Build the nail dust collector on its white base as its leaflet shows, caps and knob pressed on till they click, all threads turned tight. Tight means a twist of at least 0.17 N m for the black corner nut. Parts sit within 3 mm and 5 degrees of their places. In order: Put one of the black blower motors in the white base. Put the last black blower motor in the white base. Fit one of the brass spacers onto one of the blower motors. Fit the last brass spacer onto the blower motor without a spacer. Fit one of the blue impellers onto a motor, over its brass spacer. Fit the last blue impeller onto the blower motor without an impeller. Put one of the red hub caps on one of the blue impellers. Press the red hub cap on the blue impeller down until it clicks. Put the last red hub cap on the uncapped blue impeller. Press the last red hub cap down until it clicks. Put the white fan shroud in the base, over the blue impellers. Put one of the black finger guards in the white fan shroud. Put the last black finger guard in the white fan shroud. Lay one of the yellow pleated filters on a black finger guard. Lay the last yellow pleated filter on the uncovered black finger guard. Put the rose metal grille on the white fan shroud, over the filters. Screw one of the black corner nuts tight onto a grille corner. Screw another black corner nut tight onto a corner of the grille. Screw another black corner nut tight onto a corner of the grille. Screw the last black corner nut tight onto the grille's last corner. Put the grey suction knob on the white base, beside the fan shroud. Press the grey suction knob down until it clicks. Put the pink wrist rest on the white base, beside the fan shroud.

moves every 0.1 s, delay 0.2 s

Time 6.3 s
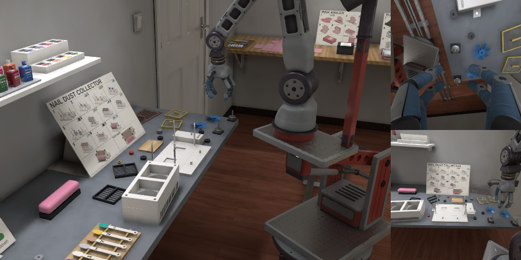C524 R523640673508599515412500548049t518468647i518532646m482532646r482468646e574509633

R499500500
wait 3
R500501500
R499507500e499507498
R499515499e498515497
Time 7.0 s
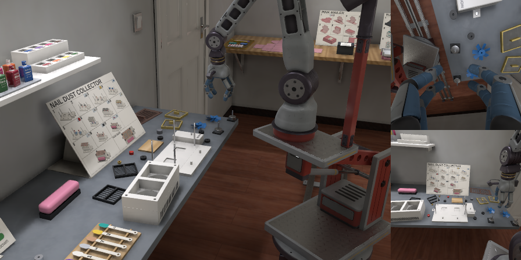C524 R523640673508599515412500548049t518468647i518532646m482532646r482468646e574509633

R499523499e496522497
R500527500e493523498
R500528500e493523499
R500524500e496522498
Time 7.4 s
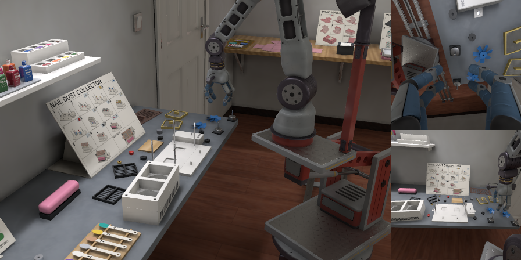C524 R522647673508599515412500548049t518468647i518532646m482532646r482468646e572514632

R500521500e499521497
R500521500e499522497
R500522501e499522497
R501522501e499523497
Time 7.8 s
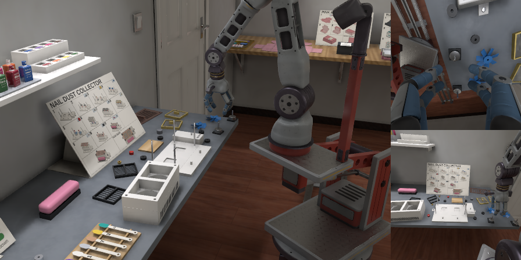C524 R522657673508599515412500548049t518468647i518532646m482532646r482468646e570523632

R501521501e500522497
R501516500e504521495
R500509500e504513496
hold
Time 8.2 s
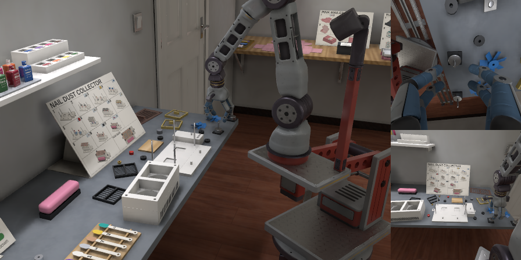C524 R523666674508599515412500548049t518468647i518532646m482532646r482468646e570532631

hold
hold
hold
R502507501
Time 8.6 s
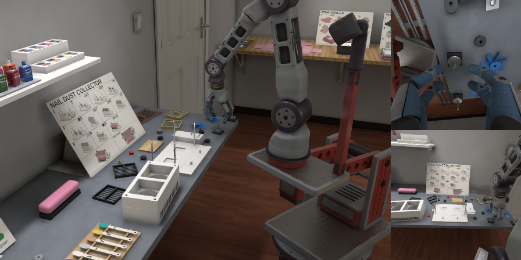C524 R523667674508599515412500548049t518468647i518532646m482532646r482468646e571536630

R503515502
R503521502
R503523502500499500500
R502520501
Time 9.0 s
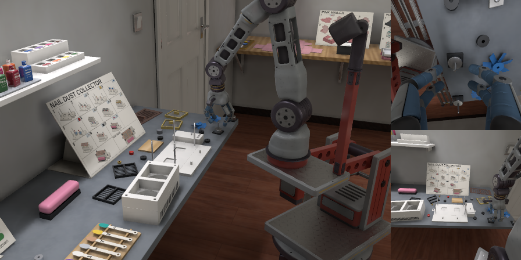C524 R523671674508599515412500548049t518468647i518532646m482532646r482468646e569536631

R501515500
R500508500
hold
R500501500
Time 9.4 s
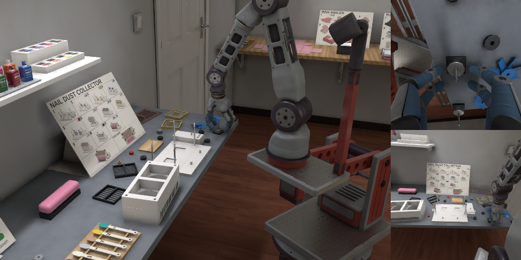C524 R524678674508599515412500547049t518468647i518532646m482532646r482468646e563538635

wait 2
Rt500504499i500497500m500497500r500503500
Rt500508499i500494500m500494500r500507500
Rt500510500i500491501m500491501r500510501
Rt500504500i500490500m500490500r500510500
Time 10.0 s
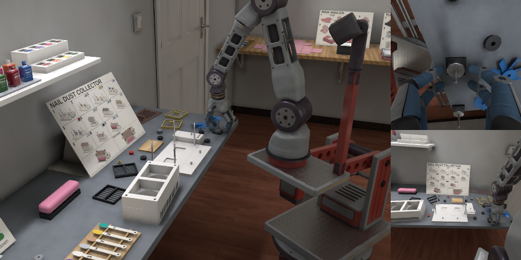C524 R524678674508599515412500547045t518470646i518531646m482531646r482469646e562538636

Rt500504500i500495500m500495500r500505500
Rt500501500i500500499m500495500r500504500
Rt500505498i500494498m500495498r500505498
Rt500507498i500490497m500492497r500508497
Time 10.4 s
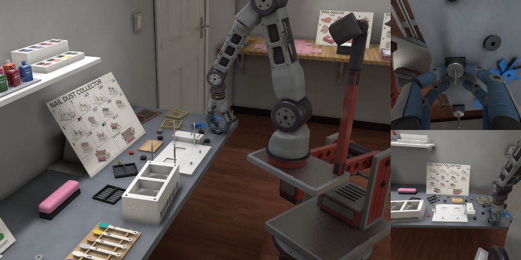C524 R524678674508599515412500547032t518476647i518524647m482522647r482479647e562538636

Rt500507498r500508497
Rt500507498i500489497m500495498r500506498
Rt500509498i500488497m500495499r500505499
Rt500510497i500486496m500495499r500505499
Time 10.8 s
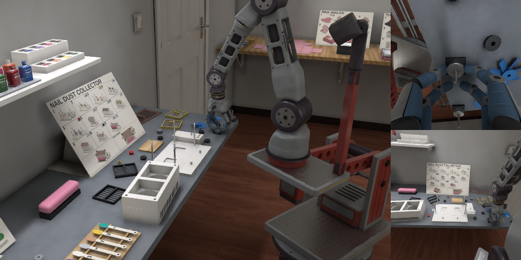C524 R524678674508599515412500547029t518478646i518523646m482514644r482487644e562538636

Rt500511497i500485496m500495499r500505499
R500499500t500512496i500483495m500495498r500505498
R499492499
R497484498
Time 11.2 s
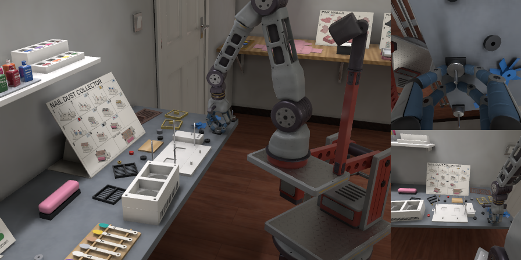C524 R524678674508599515412500547028t518478646i518523646m482509643r482493643e563538636

R491473491500499500500t500511497i500484495m500499500r500501500
R485465482i500485496m500500501r500500501
R476460473500497500500t500510497m500501501r500499501
R471460467500497500500t500509497i500487496m500502500r500498500
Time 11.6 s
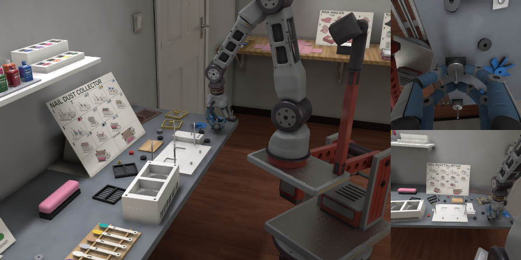C524 R522671672508599515412500547028t518479647i518523646m482508642r482493642e567537632

R466461462500496500500t500506498i500490497m500505501r500495501
R465463460500496500500t500505499i500492498m500506502r500494502
R463467458499496500500m500505502r500495502
R462472456499496500500t500508497i500489497m500499500r500501500
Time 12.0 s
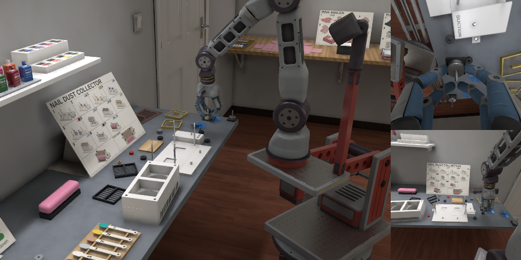C524 R510655659507598516409500543029t518478647i518523647m482511643r482490643e575535624

R460478454499496500500
R459486453499495500500m500498499r500502499
R460501454499495500500
R464518458499496500500i500487496m500499499r500501499
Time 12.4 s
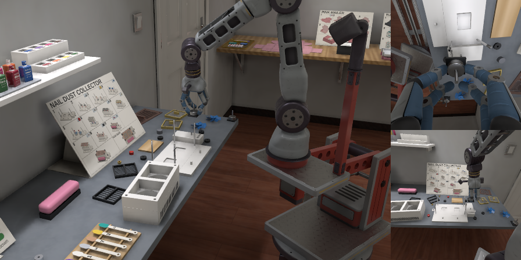C524 R495644641507598516407500537029t518479647i518523647m482512644r482489644e573535621

R474539470t500509497i500486495m500497499r500502499
R486554484500499500500t500510497i500485495r500503499
R495558494t500511497i500484495m500496499r500504499
R499551499499499501500m500498499
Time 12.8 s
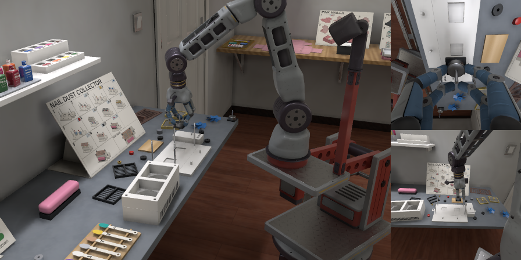C524 R482653626506598516406500533028t518478646i518523647m482510643r482491643e559538618

R501538500t500510497i500486496m500499500r500501500
R501526501t500508497i500488496m500503501r500497501
R500513500t500506498i500491498m500506502r500494502
R500505500500500500500t500504498i500493498m500507502r500493502
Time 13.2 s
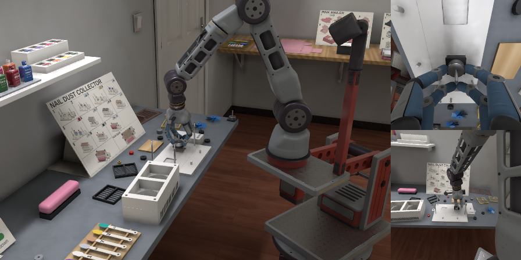C524 R481672625506599516405500532028t518479647i518523647m482508642r482493642e545543617

hold
Rt500507498i500489497m500499500r500501500
Rt500511497i500485495m500493498r500507498
R501499501500500501500t500513496i500482494m500490497r500510497
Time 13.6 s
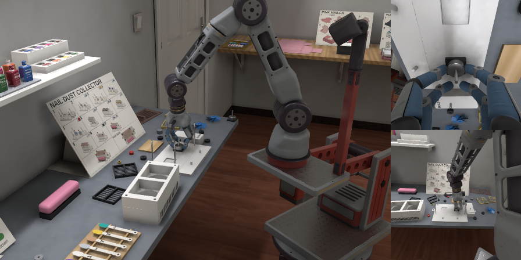C524 R482674625506599516405500532029t518478646i518523647m482515644r482487644e543544617

R501497503501500502500t500514496i500481494m500492497r500508497
R502497504501500502500t500511497i500483495m500498499r500502499
R501499502t500508497i500487496m500503501r500497501
R500502501t500506498i500490497m500505502r500495502
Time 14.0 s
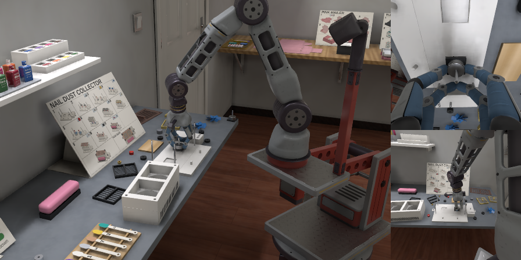C524 R482673626504598517405498532028t518479647i518523647m482507642r482494642e544543617

R500503500t500505498i500492498m500506502r500494502
R500504500t500505499i500493498m500506502r500494502
R500504500t500505499i500494499r500495502
R500504500t500507498i500491497m500501500r500499500
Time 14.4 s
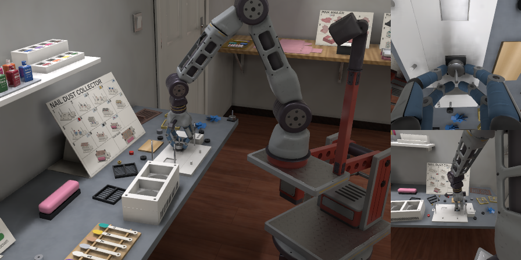C524 R482674626504598517405498532029t518478647i518523647m482513644r482489644e544543617

R500503500i500490497m500498499r500502499
R500503500i500491497m500499500r500502499
R500504500m500499500
Ri500490497
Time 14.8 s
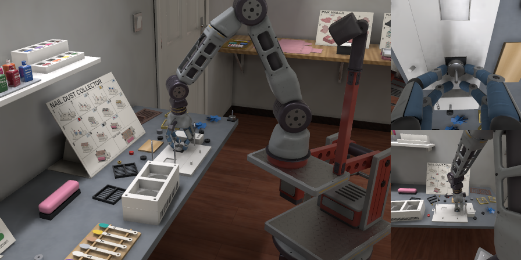C524 R482676626504598517405498532029t518478647i518523647m482514644r482487645e543544617

R499499500m500499500r500501500
hold
hold
R500500500
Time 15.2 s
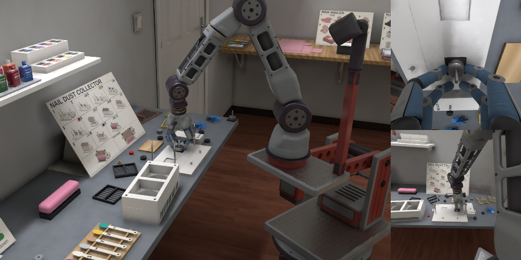C524 R482676626504599517405498532029t518478647i518523647m482513645r482488644e542544617

hold
hold
R500500501t500504499i500494499
Rt500501500i500499500
Rt500499500i500501500m500501500r500499500
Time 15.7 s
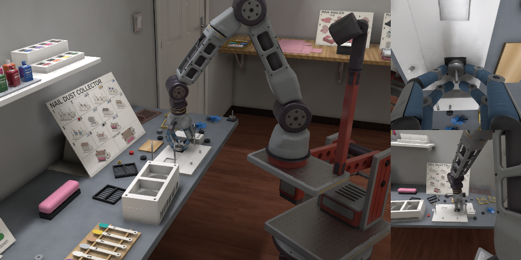C524 R482676626504598517405498532029t518478647i518523647m482513645r482489644e542544617

hold
Rt500499500i500501500m500502500r500498500
Rt500499500i500501500m500502500r500498500
Rt500495499i500504499m500505500r500495500
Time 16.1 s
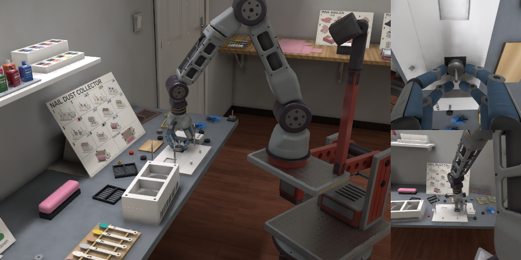C524 R482676627504598517405498532032t518477647i518524647m482514645r482488644e542544617

Rt500491499i500507499m500512501r500487501
Rt500493500m500513502r500486502
Rt500498500i500503500r500489501
Rt500501500m500505501r500494501
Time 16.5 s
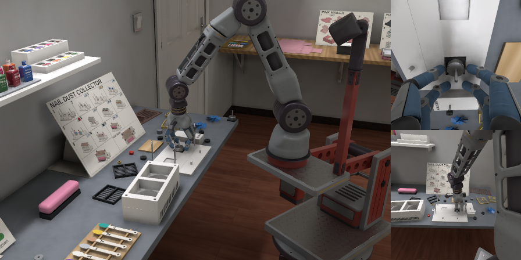C524 R482676627504598517405498532044t518470646i518529646m482522645r482479645e542544617

Ri500499500m500503500
hold
Rr500499500
hold
hold
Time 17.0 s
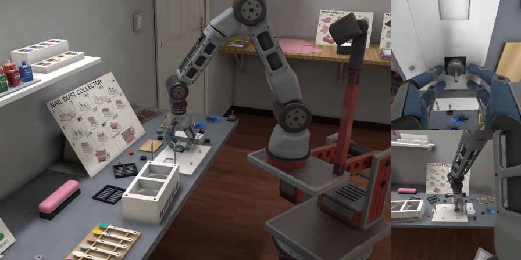C524 R482676627504598517405498532045t518470646i518530646m482530646r482470646e542544617

hold
hold
hold
R501500499
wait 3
R500491500t500498500i500502500m500502500r500498500
R500481500
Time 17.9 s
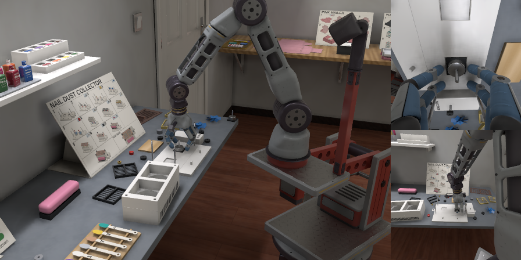C524 R482676626504598517405498532045t518470646i518530646m482530646r482470646e543544617

R500465500r500498500
R500454501
R501442503
R505440509500501500500
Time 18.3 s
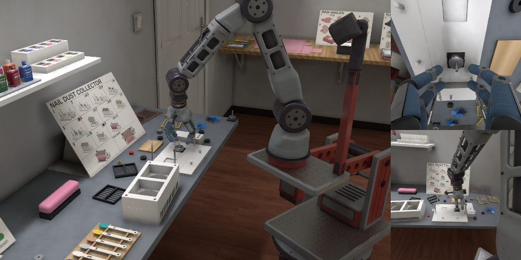C524 R482666626503598517405498532048t518468646i518532646m482532646r482469646e548542617

R515446522
R526459536500502499500
R534477547500503499500
R538492553500503499500
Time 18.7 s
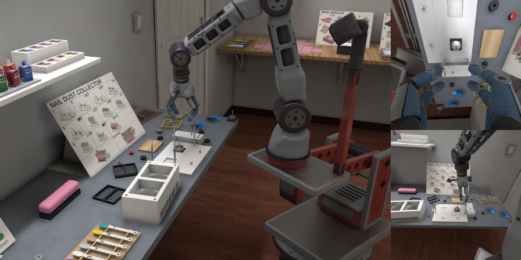C524 R486644632503599517406497533048t518468646i518532646m482532646r482468646e564536619

R539501555501503499500
R539505555501503499500
R539508555501503499500
R539512555500503499500
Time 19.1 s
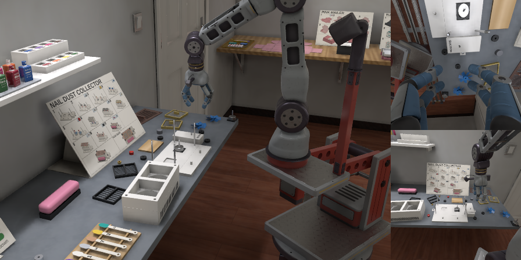C524 R501640653505599516407498537048t518468646i518532646m482532646r482468646e577534621

R539515554
R538518554501502500500
R538521553501503500500
R537524553501503499500
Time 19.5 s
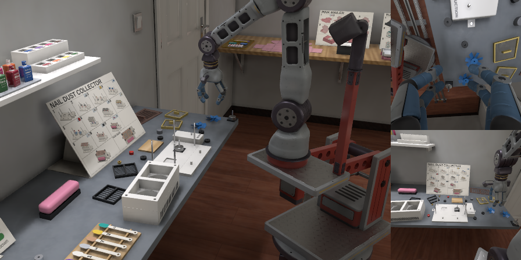C524 R517645674506599515408499540048t518468646i518532646m482532646r482468646e581534622

R537526552501503499500
R536526551501502499500
R533526547501502499500
R528526540501502499500
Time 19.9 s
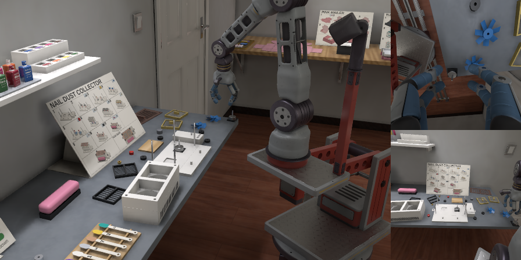C524 R531654695506599515410499544048t518468646i518532646m482532646r482468646e578535629

R520523528
R512519517
R505512507
hold
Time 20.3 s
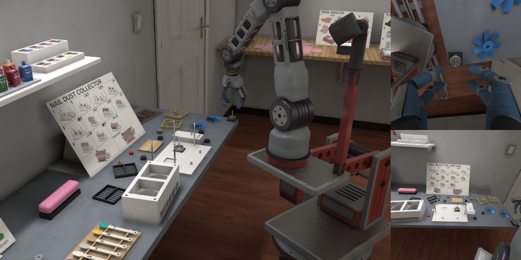C524 R542663709507599515411500546048t518468646i518532646m482532646r482468646e574537641

hold
hold
R499505501
R499511501500501500500
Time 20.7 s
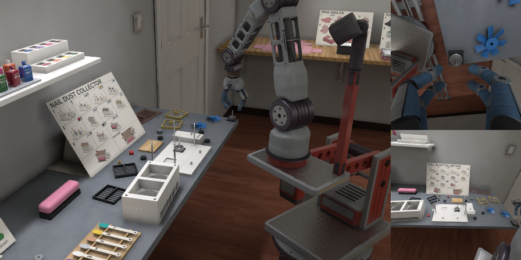C524 R542666710508599515411500545048t518468646i518532646m482532646r482468646e573538643

R500518501
R500520501
R500520501
R500517500
